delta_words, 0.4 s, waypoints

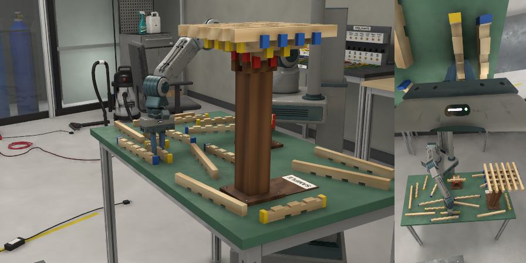R -141 495 1598, 0 100 0, -88 0 -48, 17. Base. Camera 1293, 0 26 97, 100 1 0

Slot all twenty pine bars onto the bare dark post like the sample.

R right 14 up 56 away 4 close 17 B500500500
